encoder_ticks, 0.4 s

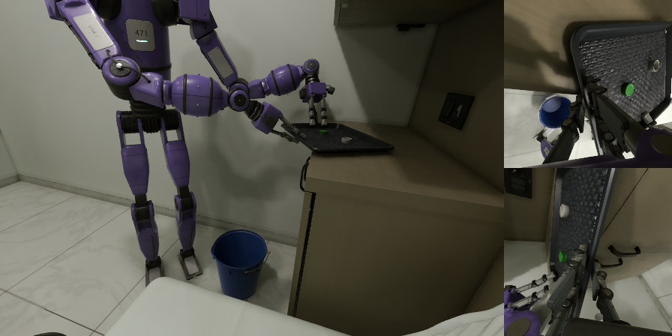R joints 58 -7 -67 62 -148 25 -83, 437 446 376, 26 83 -50, -15 -48 -86, 15. L joints 11 29 64 88 46 -101 -155, 336 633 394, 51 -16 -85, 81 -25 53, 11. Torso joints 528. Camera 1075 -73 593, -81 43 -40, 46 89 3
2710,1969,1287,2758,363,2332,1108,15,2178,2377,2776,3048,2576,894,283,11,528

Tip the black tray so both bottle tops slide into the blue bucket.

2700,1977,1292,2783,349,2344,1114,0,2165,2368,2773,3073,2583,896,290,0,528
